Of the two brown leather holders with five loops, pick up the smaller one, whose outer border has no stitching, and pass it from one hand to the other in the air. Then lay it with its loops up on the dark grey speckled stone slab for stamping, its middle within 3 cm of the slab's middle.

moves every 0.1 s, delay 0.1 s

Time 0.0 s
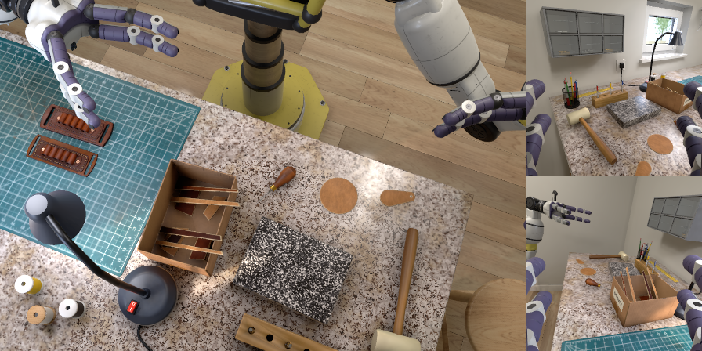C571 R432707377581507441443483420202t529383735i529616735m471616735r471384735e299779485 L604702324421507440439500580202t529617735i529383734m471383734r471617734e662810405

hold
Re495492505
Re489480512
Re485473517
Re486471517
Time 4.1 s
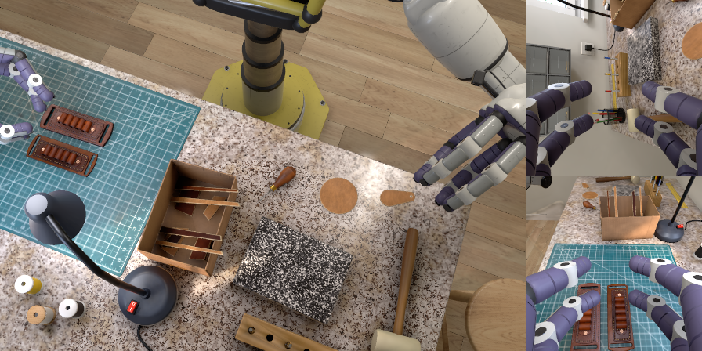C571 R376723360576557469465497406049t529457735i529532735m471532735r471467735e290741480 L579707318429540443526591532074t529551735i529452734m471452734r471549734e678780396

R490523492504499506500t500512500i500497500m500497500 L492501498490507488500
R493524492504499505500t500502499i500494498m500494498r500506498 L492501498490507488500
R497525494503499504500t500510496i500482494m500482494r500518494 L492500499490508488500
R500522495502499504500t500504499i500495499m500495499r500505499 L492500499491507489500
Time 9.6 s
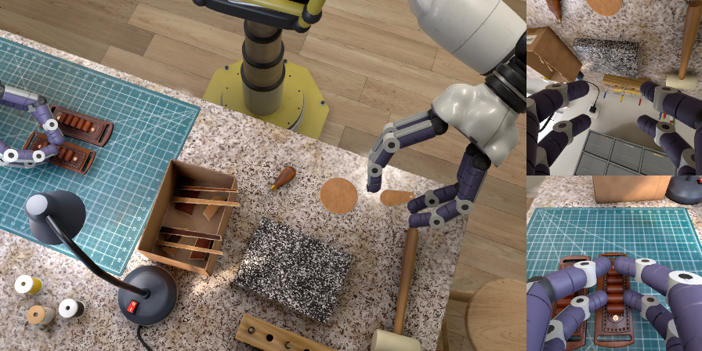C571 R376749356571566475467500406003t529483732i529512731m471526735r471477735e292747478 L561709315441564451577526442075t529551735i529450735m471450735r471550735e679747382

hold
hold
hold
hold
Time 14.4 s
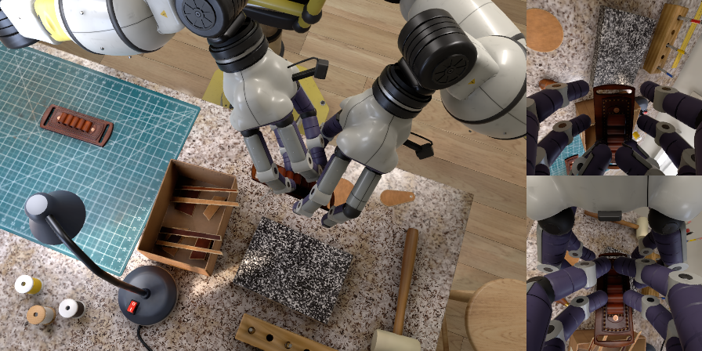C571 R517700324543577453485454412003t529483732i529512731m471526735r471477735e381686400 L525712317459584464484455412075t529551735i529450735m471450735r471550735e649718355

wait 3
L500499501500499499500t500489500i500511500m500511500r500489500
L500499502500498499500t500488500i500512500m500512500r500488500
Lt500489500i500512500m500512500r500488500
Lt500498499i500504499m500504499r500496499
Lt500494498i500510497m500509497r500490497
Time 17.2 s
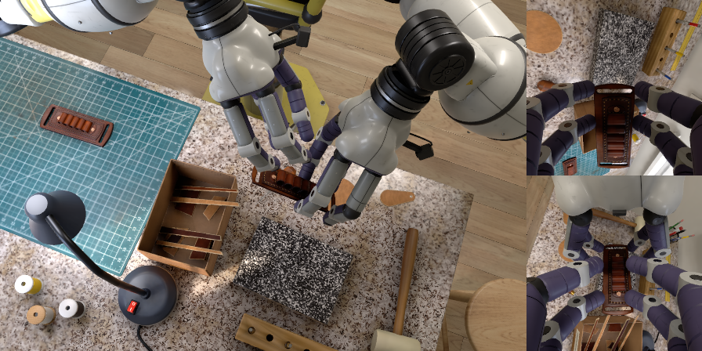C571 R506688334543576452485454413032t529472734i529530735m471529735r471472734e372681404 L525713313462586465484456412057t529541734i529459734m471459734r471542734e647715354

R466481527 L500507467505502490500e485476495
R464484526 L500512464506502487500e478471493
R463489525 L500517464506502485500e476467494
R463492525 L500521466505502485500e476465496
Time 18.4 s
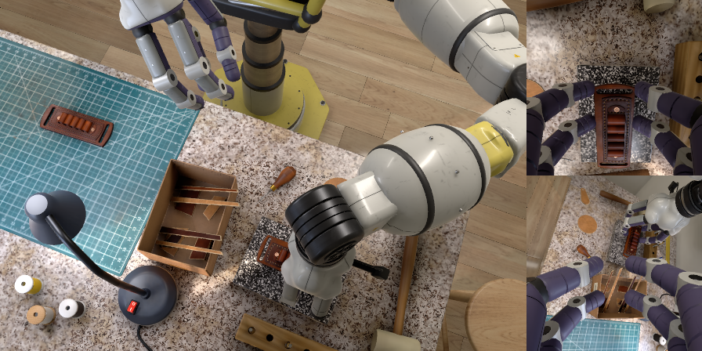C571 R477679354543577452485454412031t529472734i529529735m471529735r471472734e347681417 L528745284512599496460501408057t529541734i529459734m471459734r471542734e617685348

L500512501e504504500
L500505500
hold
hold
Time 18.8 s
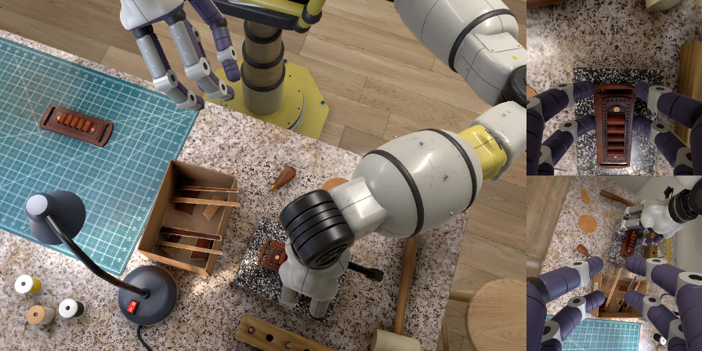C571 R477679354543577453485454412031t529472734i529529735m471529735r471472734e347681417 L527748284512599494460500408057t529541734i529459734m471459734r471542734e617687348

hold
L500500500
L499502500
L499503500
L499504500501500500500
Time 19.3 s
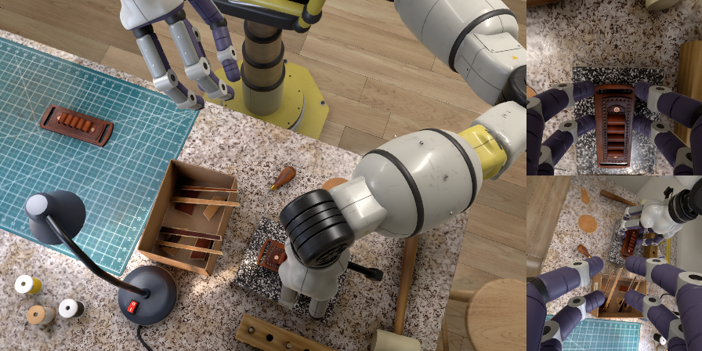C571 R477679354543577453485454412031t529472734i529529735m471529735r471472734e347681417 L527749284512599494460499408057t529541734i529459734m471459734r471542734e617687347

L499503500
L498503500
L498503500
L499504500
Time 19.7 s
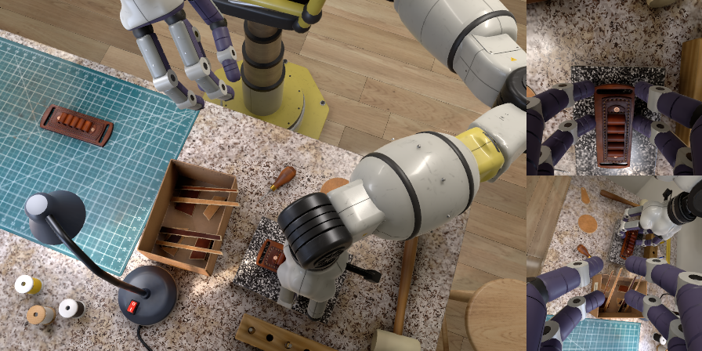C571 R477679354543577453485454412031t529472734i529529735m471529735r471472734e347681417 L527750284512599495460500408057t529541734i529459734m471459734r471542734e617688347

L500505500
L501505500
L500500500
hold
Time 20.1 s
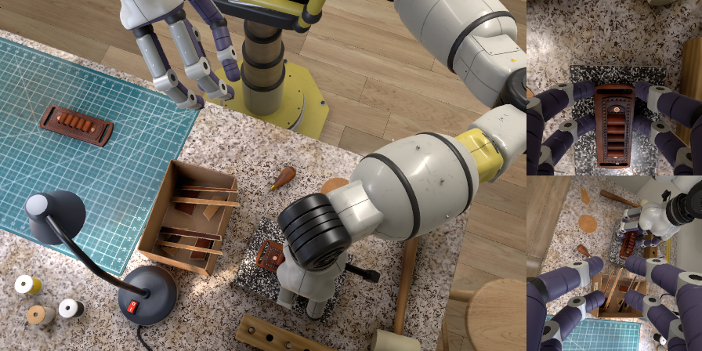C571 R477679355543577453485454412031t529472734i529529735m471529735r471472734e347681417 L527751284511599495460500408057t529541734i529459734m471459734r471542734e617688347

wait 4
Lt500493498i500512497m500512497r500488497
Lt500497499i500505499m500505499r500495499
Lt500501500i500499500m500499500r500501500
Lt500503500i500497500m500497500r500503500
Lt500505500i500495500m500495500r500505500
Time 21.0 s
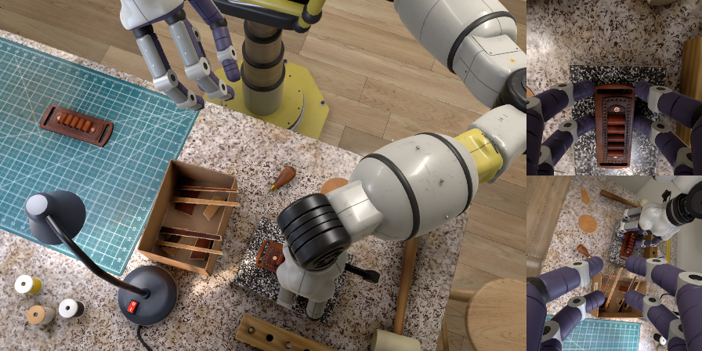C571 R477679354543577453485454412031t529472734i529529735m471529735r471472734e347681417 L527751284512599495460500408059t529543734i529458734m471458734r471543734e617688347

Lt500513500i500487500m500486500r500513500
Lt500510500i500489500
Lr500509500
Lm500497500r500503500
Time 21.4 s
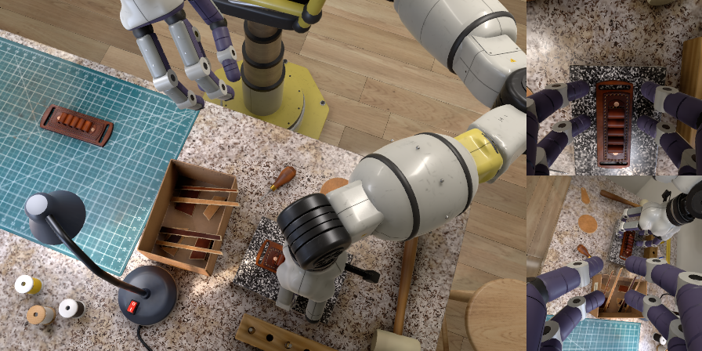C571 R477679354543577453485454412031t529472734i529529735m471529735r471472734e347681417 L527751284512599495460500408082t529554734i529446734m471445734r471554734e617688347

Lm500501500r500500501
Lm500501500r500499500
L500494501
L501487501
L501476502
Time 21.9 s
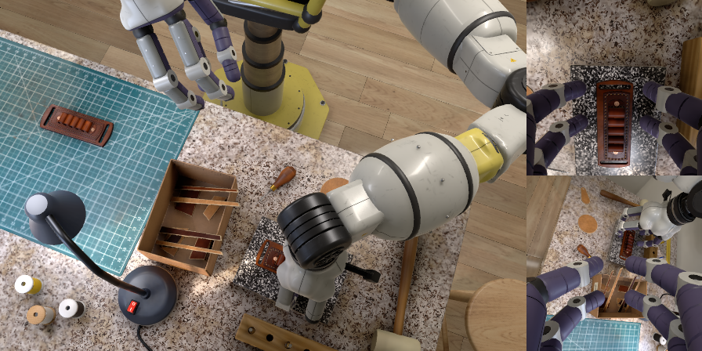C571 R477679354543577453485454412031t529472734i529529735m471529735r471472734e347681417 L527748284512599495460500408084t529555734i529445734m471445734r471555734e617687347

L501467504499500500500
L502459510494500502500e510480511
L505455517489500503500e523477517
L508454523485500504500e534480521
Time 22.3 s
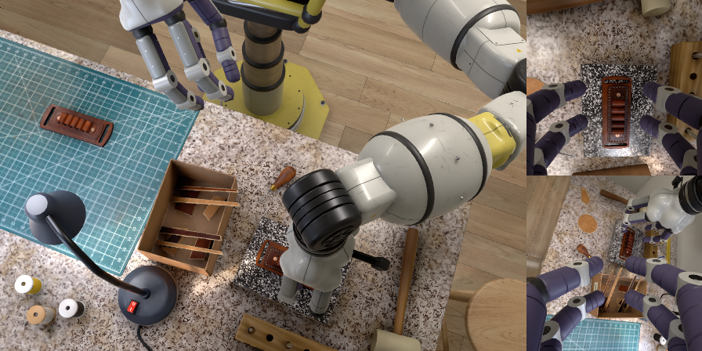C571 R477679354543577453485454412031t529472734i529529735m471529735r471472734e347682417 L528733288509599487460492409084t529555734i529445734m471445734r471555734e621680351

L509458525484500505500e538485522
L508466526486501505500e534490520
L508474524490501504500e527493517
L506482518495500503500
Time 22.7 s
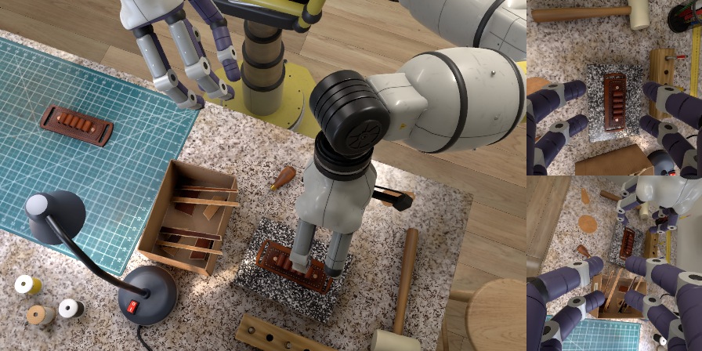C571 R477679354543577453485454412031t529472734i529529735m471529735r471472734e347682417 L531717297503593464461468414084t529555734i529445734m471445734r471555734e636675360

L504488513498500502500
L502495506
hold
hold
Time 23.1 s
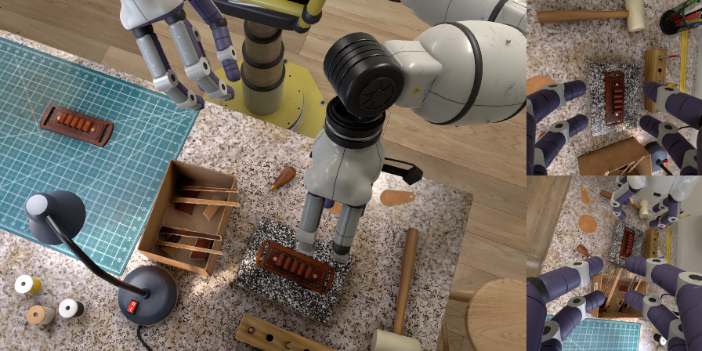C571 R477679355543577453485454412031t529472734i529529735m471529735r471472734e347682417 L532713301501592461461465415084t529555734i529445734m471445734r471555734e639674362

hold
L500500500
hold
hold
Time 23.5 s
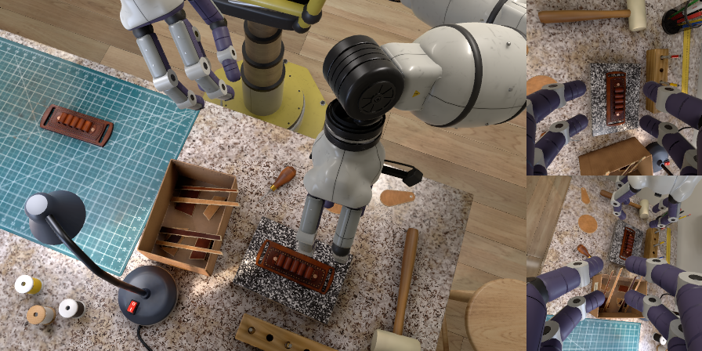C571 R477679354543577453485454412031t529472734i529529735m471529735r471472734e347682417 L532714301501593463461466414084t529555734i529445734m471445734r471555734e638674362

hold
hold
hold
hold
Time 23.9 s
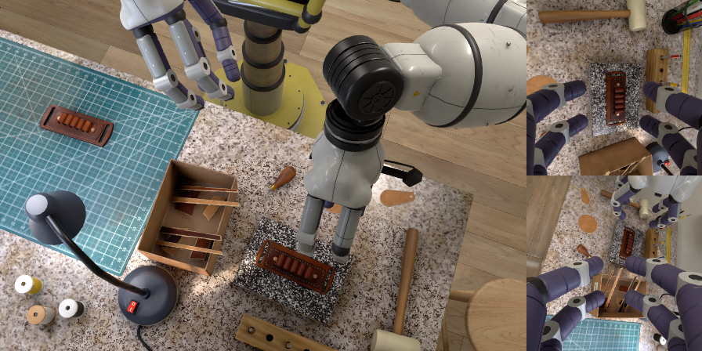C571 R477679354543577453485454412031t529472734i529529735m471529735r471472734e347682417 L532714301501593463461466414084t529555734i529445734m471445734r471555734e638674362

hold
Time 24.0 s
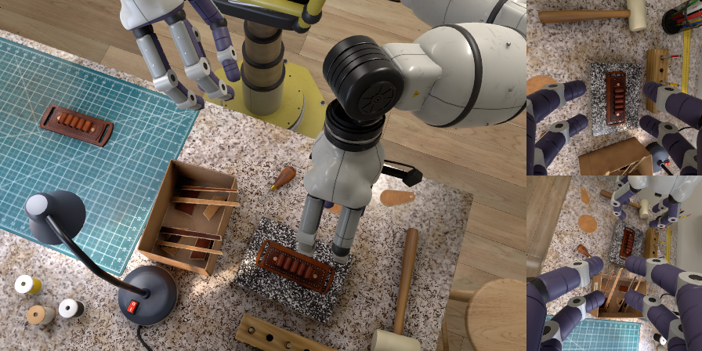C571 R477679354543577453485454412031t529472734i529529735m471529735r471472734e347682417 L532714301501593463461466414084t529555734i529445734m471445734r471555734e638674362

hold
hold
hold
hold
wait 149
done
